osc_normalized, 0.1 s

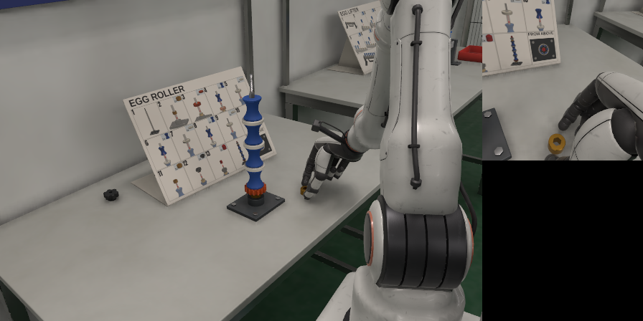R 425 -419 21, 35 23 -91, 54 -84 0, 25, tips 21 34 176, 22 99 178, 9 62 105, -14 57 94, -30 55 84. Base. Camera -34 513 617, 52 -73 -44, -82 -57 -5

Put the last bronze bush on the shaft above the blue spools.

[0.000, 0.000, 0.000, 0.000, 0.000, 0.000, 0.69, 0.000, 0.000, 0.000, 0.000, 0.000, 0.000, 0.000, 0.000, 0.000, 0.000, 0.000, 0.000, 0.000, 0.000, 0.000, 0.000, 0.000, 0.000]
